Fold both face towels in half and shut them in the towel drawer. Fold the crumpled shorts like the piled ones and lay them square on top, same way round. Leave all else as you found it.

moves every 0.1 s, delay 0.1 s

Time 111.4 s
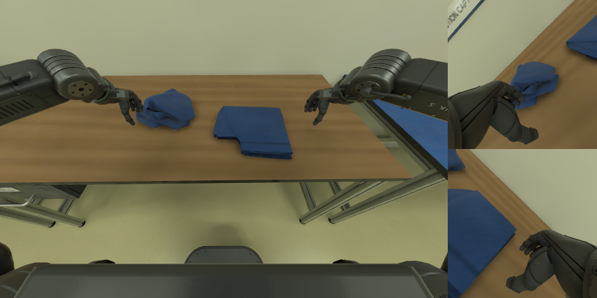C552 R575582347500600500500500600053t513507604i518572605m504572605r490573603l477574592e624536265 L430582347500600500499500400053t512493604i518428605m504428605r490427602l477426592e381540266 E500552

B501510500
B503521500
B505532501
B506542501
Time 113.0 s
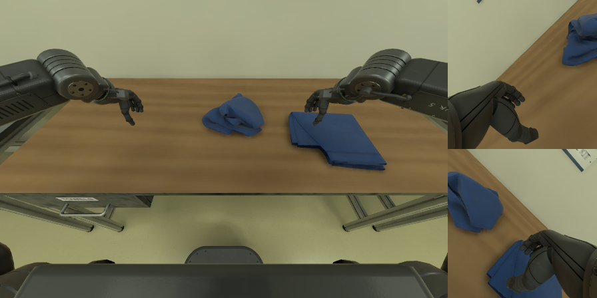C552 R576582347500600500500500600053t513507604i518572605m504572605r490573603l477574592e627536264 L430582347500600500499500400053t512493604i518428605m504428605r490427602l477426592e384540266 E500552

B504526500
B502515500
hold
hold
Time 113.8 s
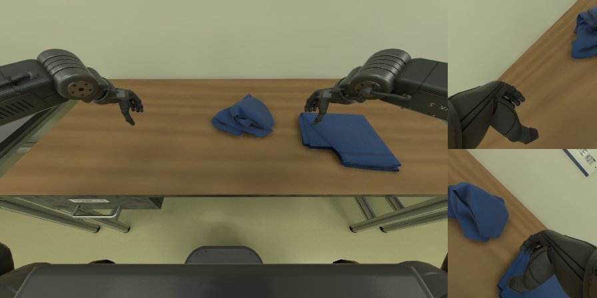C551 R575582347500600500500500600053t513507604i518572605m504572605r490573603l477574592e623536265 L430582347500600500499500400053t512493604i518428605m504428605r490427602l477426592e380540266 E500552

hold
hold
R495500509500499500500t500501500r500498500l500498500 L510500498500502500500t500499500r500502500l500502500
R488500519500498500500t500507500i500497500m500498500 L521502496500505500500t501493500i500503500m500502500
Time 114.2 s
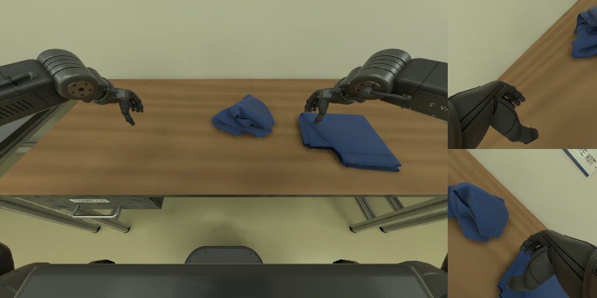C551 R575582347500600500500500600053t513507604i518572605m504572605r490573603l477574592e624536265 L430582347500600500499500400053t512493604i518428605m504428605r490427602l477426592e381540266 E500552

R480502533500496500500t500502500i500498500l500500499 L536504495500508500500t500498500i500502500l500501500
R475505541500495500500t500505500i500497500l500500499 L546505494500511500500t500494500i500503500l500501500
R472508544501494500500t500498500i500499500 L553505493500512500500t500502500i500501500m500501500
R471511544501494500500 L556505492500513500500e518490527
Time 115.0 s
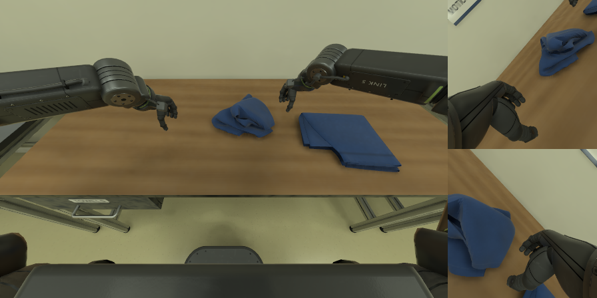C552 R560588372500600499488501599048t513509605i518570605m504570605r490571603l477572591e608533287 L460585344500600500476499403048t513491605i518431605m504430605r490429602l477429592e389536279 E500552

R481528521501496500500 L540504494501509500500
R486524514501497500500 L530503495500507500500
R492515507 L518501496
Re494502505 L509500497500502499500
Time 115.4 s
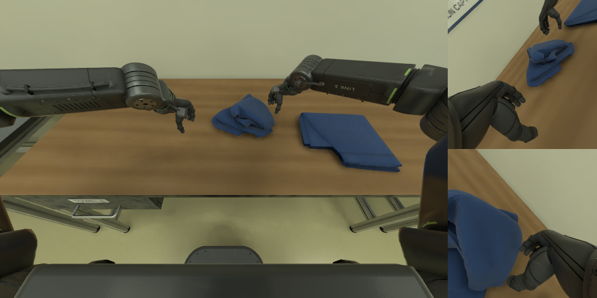C552 R554597379500600499484501599049t513509604i518570605m504570605r490571603l477572591e600538294 L473587342499600500466500406048t513491605i518431605m504430605r490429602l477429592e396534287 E500552

R498501500 L503499498
hold
hold
hold
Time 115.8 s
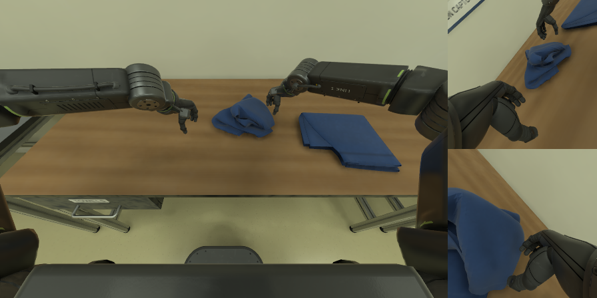C552 R553598379500600500484500599049t513509604i518570605m504570605r490571603l477572591e599538296 L474587342500600500465500406048t513491605i518431605m504430605r490429602l477429592e397535288 E500552

R501504499
R501510499
R501517499501499501500
R501523499
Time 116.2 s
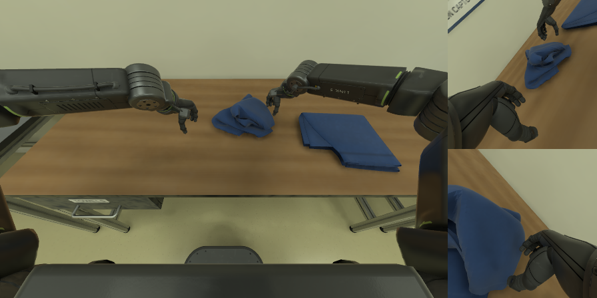C552 R553600380500600500483500599049t513509604i518570605m504570605r490571603l477572591e599538296 L474587342500600500465500406048t513491605i518431605m504430605r490429602l477429592e397535288 E500552

R501526499
R500526499
R500525499
R500523499
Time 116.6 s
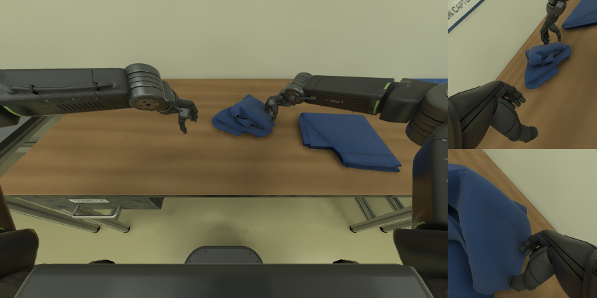C552 R553609380499600500483500598049t513509604i518570605m504570605r490571603l477572591e599542297 L474587342500600500465500406048t513491605i518431605m504430605r490429602l477429592e397535288 E500552

R501519499
R501514499
R500509499
hold
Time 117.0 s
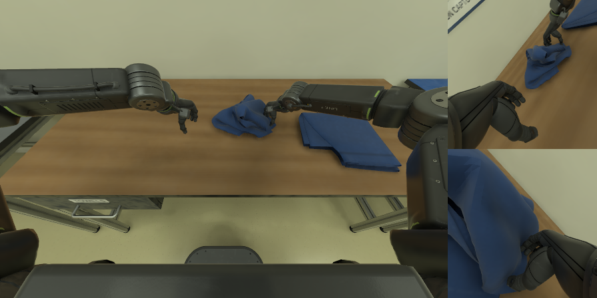C552 R553615380499600501483499598049t513509604i518570605m504570605r490571603l477572591e598546298 L474587342500600500465500406048t513491605i518431605m504430605r490429602l477429592e397535288 E500552

hold
hold
hold
Ri500499500
Rm499499500
hold
hold
Ri501500500
hold
Rm501500500
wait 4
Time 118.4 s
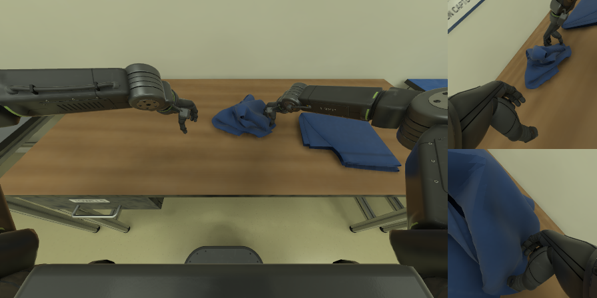C552 R553615380499600501483499598048t513509604i518570605m504570605r490571603l477572591e598546298 L474587342500600500465500406048t513491605i518431605m504430605r490429602l477429592e397535288 E500552

hold
Ri500500501
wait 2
Rt500505500i500496500m500495500r500495500l500493501
hold
Rm500495500r500495500
Rt500504500i500495500m500495500r500495499l500496500
R501501498t500504500m500495500r500494499
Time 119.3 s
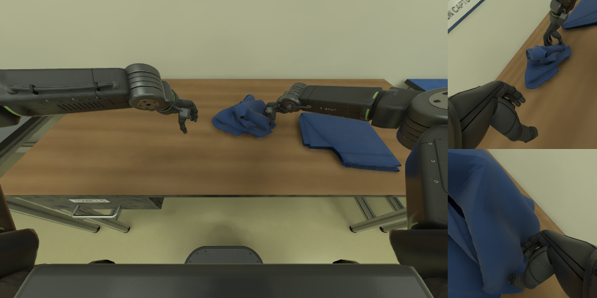C552 R553615380499600501483499598042t513513605i517568606m504566605r490566603l477566592e598546298 L474587342500600500465500406048t513491605i518431605m504430605r490429602l477429592e397535288 E500552

Rt500504500m500495500l500497500
Rt500504500i500495500m500495500r500495500l500496500
Rt500504500i500495500m500495500r500496500
Rt500505500i500494500m500495500r500496500l500496500
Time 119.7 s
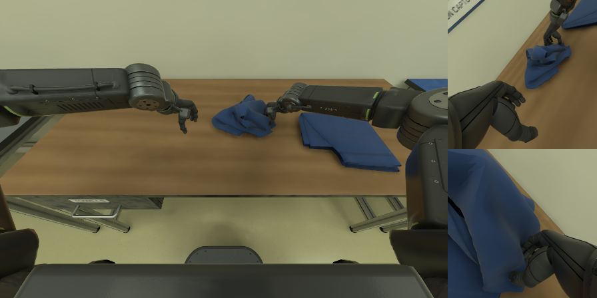C552 R553615380499600501483499598034t513516605i517566606m504560605r490560602l477562592e598546298 L474587342500600500465500406048t513491605i518431605m504430605r490429602l477429592e397535288 E500552

Rt500505500i500494500m500495500r500496500l500495500
Rt500505500i500493500m500494500r500496500l500495500
Rt500505500i500493500m500494500r500496500l500494500
Rt500505500i501492500m500494500r500496500l500494500
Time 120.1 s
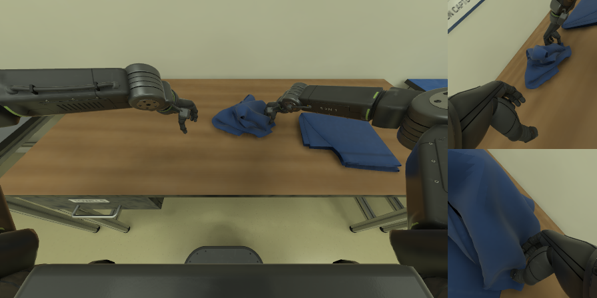C552 R553615380499600501483499598025t513521605i517562606m504555606r490555602l477556592e598546298 L474587342500600500465500406048t513491605i518431605m504430605r490429602l477429592e397535288 E500552

Rt500505499i501491499m500494499r500496500l500494500
Rt500506499i500491499m500494499r500496500l500494500
Rt500506500i500491499m500494500r500496500l500494500
Ri500492499m500495500r500496500l500494500
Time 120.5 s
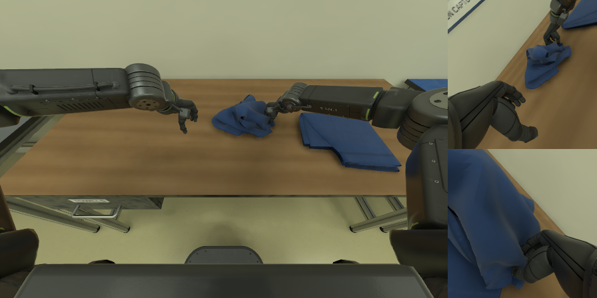C552 R553615380499600501483499598014t513525605i518556606m504548605r490550602l477549592e598546298 L474587342500600500465500406048t513491605i518431605m504430605r490429602l477429592e397535288 E500552

Rt499505500i500492500m500494500r500496500l500494500
Rt499508499i500492499m500493499r500496500l501494499
Rt499509499i500492499m500493499r500496500
Rt500506499i500491499r500496500
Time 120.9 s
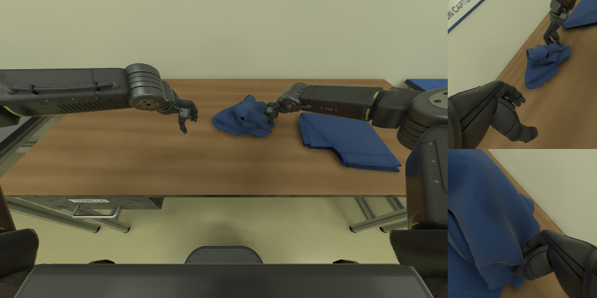C552 R553615380499600501483499598008t513527606i518550607m504544607r490546602l476542592e598546298 L474587342500600500465500406048t513491605i518431605m504430605r490429602l477429592e397535288 E500552

Rt501516495i499489497m500495497r500494500
Rt503528488i498483493m501491495
Rt504536481i498479490m501489493
hold
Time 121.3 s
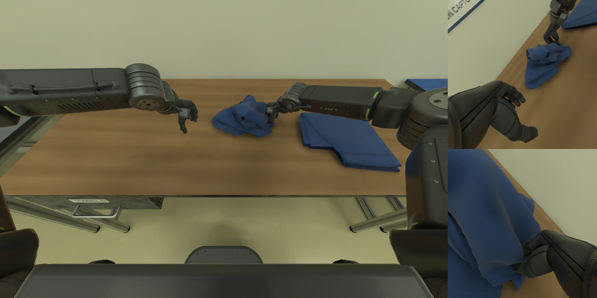C552 R553615380499600501483499598000t513531605i517545606m504542606r490540602l477540591e598546298 L474587342500600500465500406048t513491605i518431605m504430605r490429602l477429592e397535288 E500552

R500501499
hold
hold
hold
R500501499
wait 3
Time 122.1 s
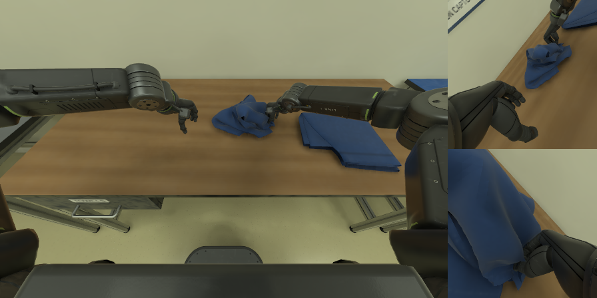C552 R553615380499600501483499598000t513532605i517544606m503542606r490538602l477540591e598546298 L474587342500600500465500406048t513491605i518431605m504430605r490429602l477429592e397535288 E500552

hold
hold
R500502498
hold
R500501499
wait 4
R500495498
R500489498500501500500
R500480498
R500473497500502499500t504533482
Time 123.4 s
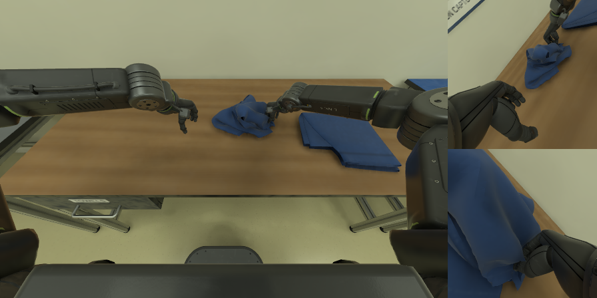C552 R553614380499600500483499599000t513532605i517544606m503542606r490538602l477540591e598546297 L474587342500600500465500406048t513491605i518431605m504430605r490429602l477429592e397535288 E500552

R500468496500502499500
R500466496500502499500
R501467496500503500500
R501467496500503500500
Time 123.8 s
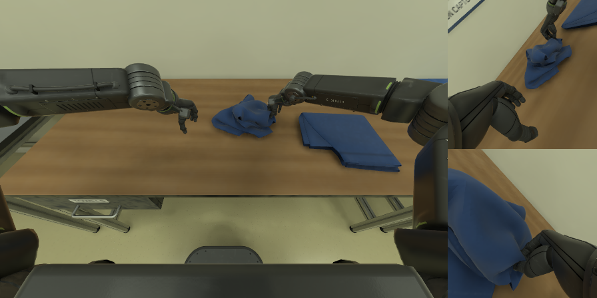C552 R554605379500600501485499599000t513532605i517545606m503542606r490538602l477540591e599541296 L474587342500600500465500406048t513491605i518431605m504430605r490429602l477429592e397535288 E500552

R502468495501504500500
R502467495502504500500
R503467494502504500500
R503467493502504500500
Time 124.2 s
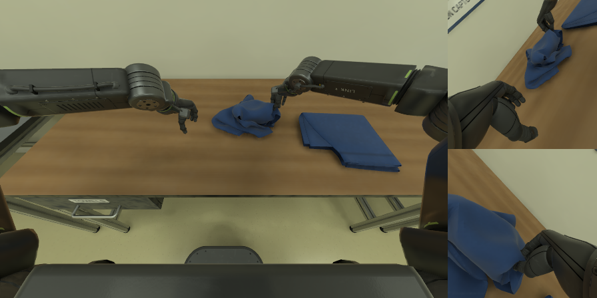C552 R554595378500600502489498599000t513532605i517545606m503542606r490538602l477540591e601537294 L474587342500600500465500406048t513491605i518431605m504430605r490429602l477429592e397535288 E500552

R504467493503504500500
R504468492503504500500e504485491
R505468492503504500500e504485491
R505469491502504500500
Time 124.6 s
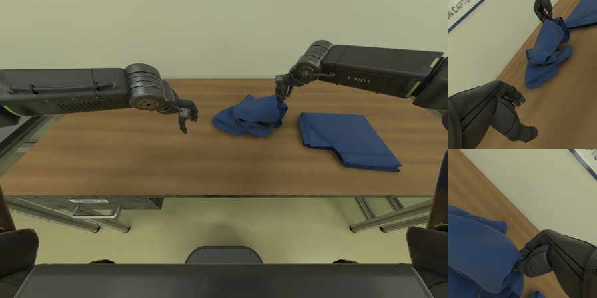C552 R555584376500600505494495600000t513532605i517545606m503542606r490538602l477540591e603532291 L474587342500600500465500406048t513491605i518431605m504430605r490429602l477429592e397535288 E500552

R505470491502504500500
R505473491502504500500
R504478492
R503482494501502500500
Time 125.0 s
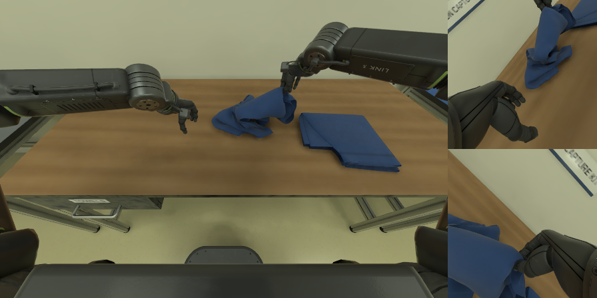C552 R557574374500600507498493600000t513532605i517545606m503542606r490538602l477540591e605528287 L474587342500600500465500406048t513491605i518431605m504430605r490429602l477429592e397535288 E500552

hold
R501494498
hold
hold
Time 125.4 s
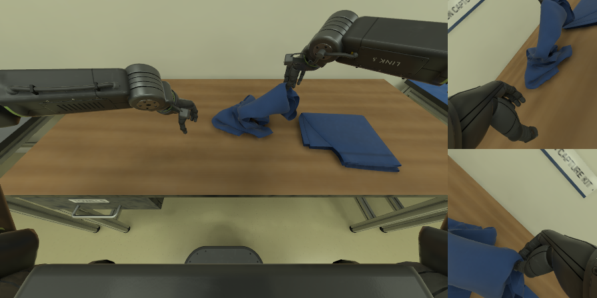C552 R558570372501600508500492600000t513532605i517545606m503542606r490538602l477540591e605527286 L474587342500600500465500406048t513491605i518431605m504430605r490429602l477429592e397535288 E500552

hold
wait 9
L509501501
L519502504500501500500
L531505508500503500500
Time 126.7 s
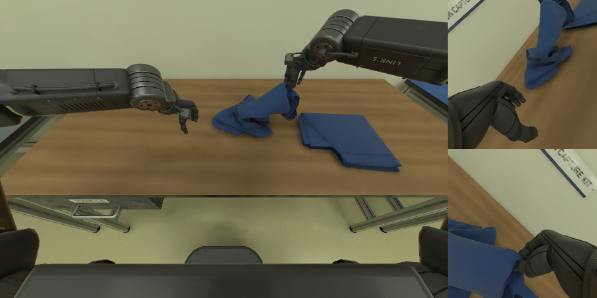C552 R558570373501600508500492600000t513532605i517545606m503542606r490538602l477540591e606527286 L476587342500600500465500406048t513491605i518431605m504430605r490429602l477429592e398535288 E500552

L539507511500504500500e534498526
L544511513500505500500e539500528
L544514514501504500500e540503527
L542516515501504500500e539507525
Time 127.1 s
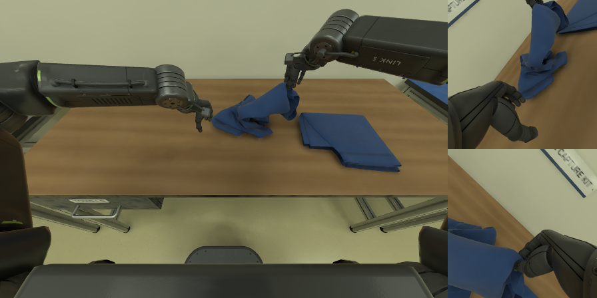C552 R558570372501600508500492600000t513532605i517545606m503542606r490538602l477540591e605527286 L488590346500600499461499408048t513491605i518431605m504430605r490429602l477429592e407534296 E500552

L540518516501504500500e537509522
L537521516501504499500
L535524517501503499500
L531526516501502499500
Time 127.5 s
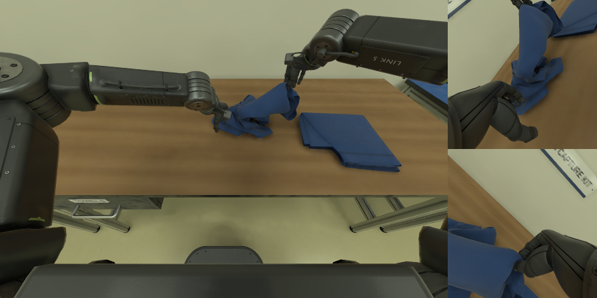C552 R558570372501600508500492600000t513532605i517545606m503542606r490538602l477540591e605527286 L501596351499600499457499410048t513491605i518431605m504430605r490429602l477429592e420536303 E500552

L527527515501502500500
L521524512501502500500
L516519510
hold
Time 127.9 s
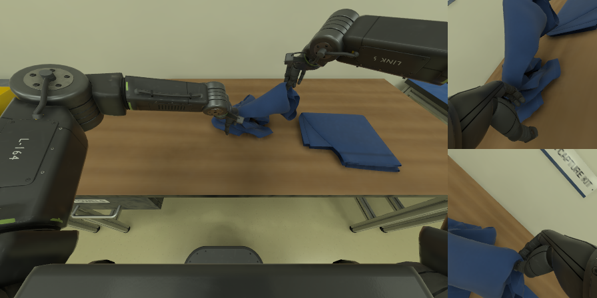C552 R558570372501600508500492600000t513532605i517545606m503542606r490538602l477540591e605527286 L510605356499600500455499411048t513491605i518431605m504430605r490429602l477429592e430542308 E500552

L503505502
hold
hold
hold
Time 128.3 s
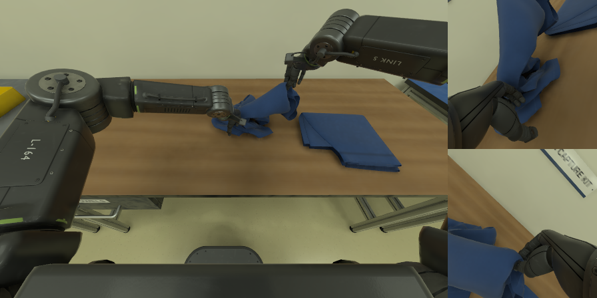C552 R558570372501600508500492600000t513532605i517545606m503542606r490538602l477540591e605527286 L512607357499600500455500411048t513491605i518431605m504430605r490429602l477429592e433544309 E500552

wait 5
L499499500
L499502500
L498507500
L498512500
L498515500500501499500
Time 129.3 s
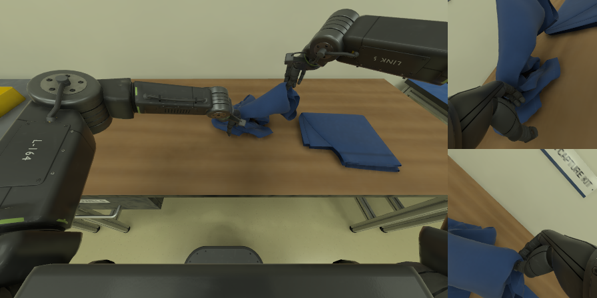C552 R558570372501600508500492600000t513532605i517545606m503542606r490538602l477540591e605527286 L512608358499600500455500411048t513491605i518431605m504430605r490429602l477429592e433545309 E500552

L498517500e501509501
L498517500e502507501
L498513499e502507501
L499508499e502506501
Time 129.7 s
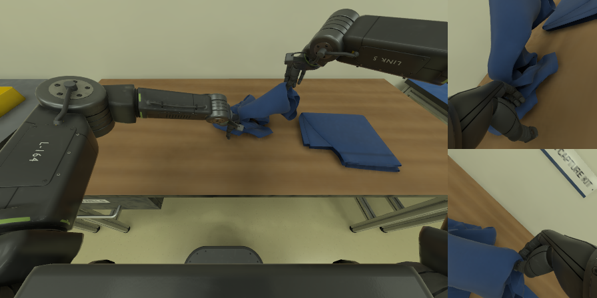C552 R558570372501600508500492600000t513532605i517545606m503542606r490538602l477540591e605527286 L511614358500600500454500411048t513491605i518431605m504430605r490429602l477429592e433548309 E500552

hold
hold
hold
hold
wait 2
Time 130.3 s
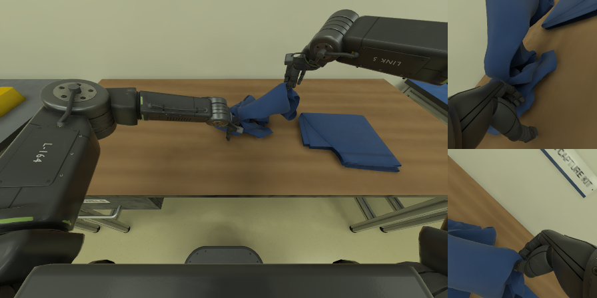C552 R558570372501600508500492600000t513532605i517545606m503542606r490538602l477540591e605527286 L511616358500600500454500411048t513491605i518431605m504430605r490429602l477429592e433549310 E500552

L499499499
hold
L499500499
hold
L499501499
L499502499
L499502499
L499502499
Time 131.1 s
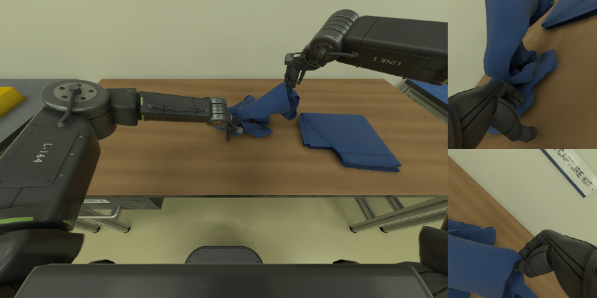C552 R558570372501600508500492600000t513532605i517545606m503542606r490538602l477540591e605527286 L511616358500600500454500411048t513491605i518431605m504430605r490429602l477429592e433549310 E500552

hold
L500501499
Lr500501500
L500501499
L499501499i500499500
Lm499500500
hold
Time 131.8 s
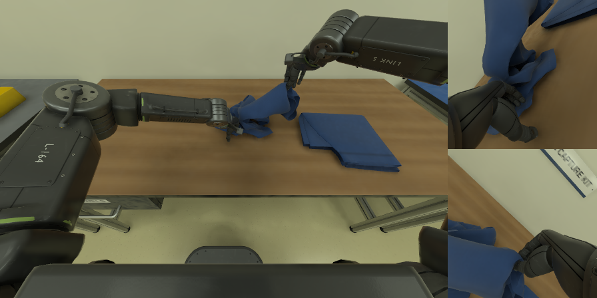C552 R558570372501600508500492600000t513532605i517545606m503542606r490538602l477540591e605527286 L511617358500600500454501411048t513491605i518431605m503430605r490430602l477429592e433550310 E500552

hold
Lt500495500i500505500m500505500r500505500l500504500
hold
Lt500495500i500505500r500505500
Lt500496500i500505500m500505500r500505500l500503500
Lt500496500i500505500r500505500l500503500
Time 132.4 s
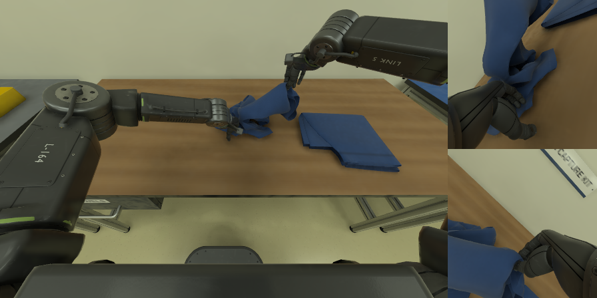C552 R558570372501600508500492600000t513532605i517545606m503542606r490538602l477540591e605527286 L511617358500600500454501411040t513487605i517434605m503434605r490435602l477433592e433550310 E500552

Lt500496500i500505500m500505500r500506500
Lt500496500i500506500m500504500r500506500l500503500
Lt500496500i500506500m500504500r500506500l500503500
Lt500496500i500506500m500504500r500506500
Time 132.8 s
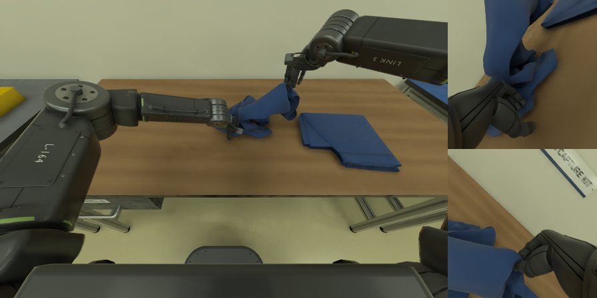C552 R558570372501600508500492600000t513532605i517545606m503542606r490538602l477540591e605527286 L511617358500600500454501411031t513482605i517439606m503439605r490442602l477436592e433550310 E500552

Lt500496500i500507500m500504501r500506500l500503500
Lt500495500i500507500m500504501r500506500l500503500
Lt500495500i500507499m500505500r500506500l500504500
Lt500495500i500508499m500506500r500506500l500504500
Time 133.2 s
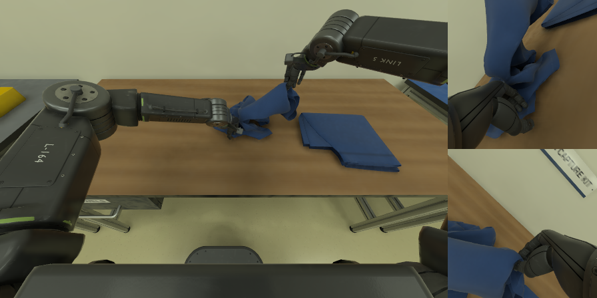C552 R558570372501600508500492600000t513532605i517545606m503542606r490538602l477540591e605527286 L511617359500600501454501411021t513477605i517445606m503443606r490449603l477440592e433550310 E500552

Lt499495500i500508499m500505500r500506500l500504500
Lt499495500m500505500r500506499l500505500
Lt500495500i500506500m500505500r500506499l500506500
Lt500495500i500506500m500505500r500506500l500506500
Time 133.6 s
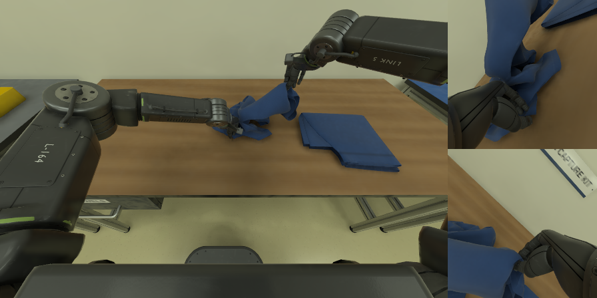C552 R558570372501600508500492600000t513532605i517545606m503542606r490538602l477540591e605527286 L511617358500600500454501411008t512472605i517452606m503449605r490456602l477445592e433550310 E500552

Lt500494500i500506500m500505500r500505500l500506500
L499502498t500494500i500508498m500506500l500506499
Lt500494500m500506500l500506499
Lt500496499i500504499m500506500l500506500
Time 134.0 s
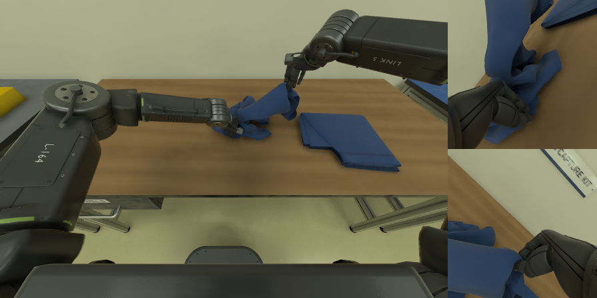C552 R558570372501600508500492600000t513532605i517545606m503542606r490538602l477540591e605527286 L511617358500600500454501411001t513469606i518456606m503454606r490462602l477453592e433550310 E500552

L499501499t500494498i500504499m500502499l500506500
Lt501481493i499511496m501505497l500505500
Lt503469486i498517492m501508495
Lt505461480i497521490m501510495
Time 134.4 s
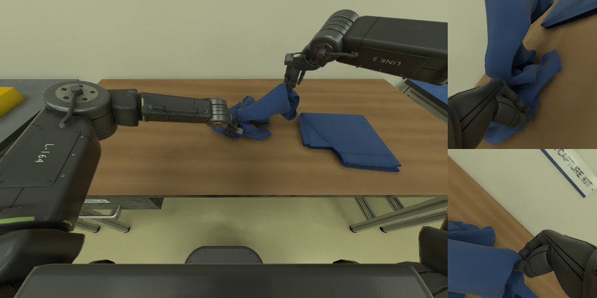C552 R558570372501600508500492600000t513532605i517545606m503542606r490538602l477540591e605527286 L511617358500600500454500411000t513469606i519457606m503456606r490462602l476459592e433550310 E500552

hold
L499502499
L499502499
hold
L499501499
hold
hold
hold
L499502499
hold
L499501499
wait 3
L499502499
hold
L499501499
hold
hold
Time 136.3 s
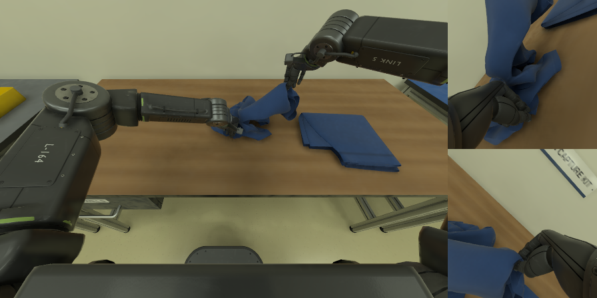C552 R558570373501600508500492600000t513532605i517545606m503542606r490538602l477540591e605527286 L511617358500600500454500411000t513467606i518456606m504456606r490462602l476460592e433550310 E500552

R498497497501500500500 L498494499500499500500
R496495496 L496486498
R494492494502500500500 L494475497500498500500
R493489492502500501500 L491467496500498500500
R493488491502500500500 L489463496499497500500
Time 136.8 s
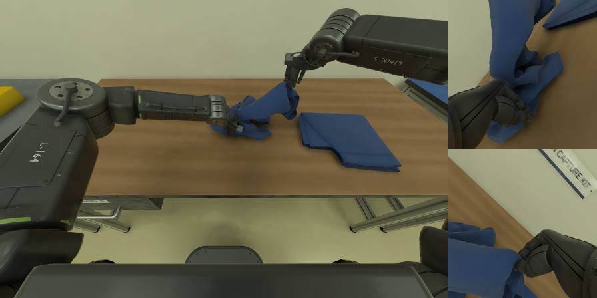C552 R557569372500600509500491600000t513532605i517545606m503542606r490538602l477540591e605526285 L510613358500600500455500411000t513467606i518456606m504456606r490462602l476460592e432548309 E500552

R493488490502500500500 L487463496499497500500
R492488491502500500500 L487464496499497500500e488479493
R492488491502500500500 L485466496500497500500e487479492
R492488491502500500500 L484467495501497500500
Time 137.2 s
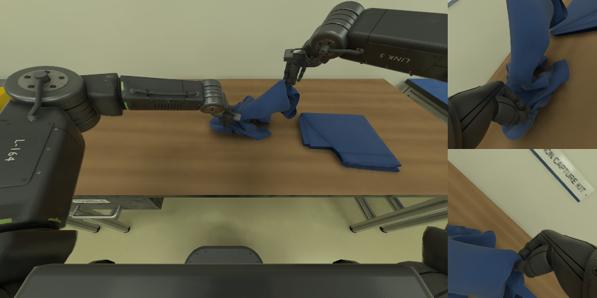C552 R555565369500599512500488599000t513532605i517545606m503542606r490538602l477540591e606525284 L507601357500600500458500409000t513467606i518456606m504456606r490462602l476460592e427542307 E500552

R492487491503500500500 L481469495502496500500
R492487491 L479470495503496499500
R493487491502500501500 L477472495503496499500
R493488491502500500500 L474473495504496499500
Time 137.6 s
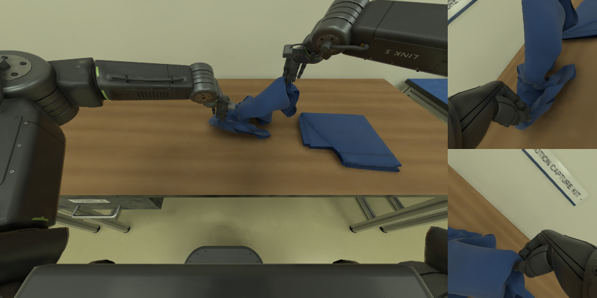C552 R553561367500599515500485599000t513532605i517545606m503542606r490538602l477540591e606523283 L501591356501600502462502408000t513467606i518456606m504456606r490462602l476460592e422536304 E500552

R493487491503500500500 L472474495503495499500
R493487491 L470475495503495499500
R493487490503500500500 L469475495503495499500e476490483
R493488491503500500500 L468476496504495499500e476491482
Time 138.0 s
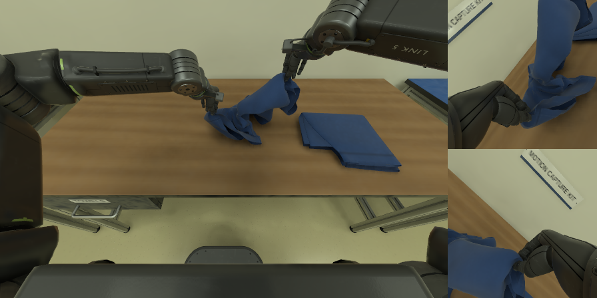C552 R551558364500598517500483598000t513532605i517545606m503542606r490538602l477540591e606522282 L492582355502600506466506406000t513467606i518456606m504456606r490462602l476460592e414532299 E500552

R494488491503500500500 L467476496504495499500e476492481
R494488491503500500500 L467476496504496499500
R494487491503500500500 L467476496503496499500
R494487490503500500500e499493496 L467476496503495499500
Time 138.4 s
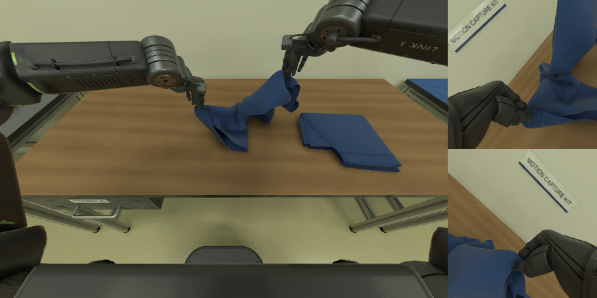C552 R549554362500598521500479598000t513532605i517545606m503542606r490538602l477540591e607520280 L482575354503599510472511405000t513467606i518456606m504456606r490462602l476460592e405530293 E500552

R494487491503500500500e498492495 L468475495503495499500
R494487491503500500500 L469475495504495499500
R494487491503500500500 L470474496504495499500
R494487490503500500500 L471473496505495499500
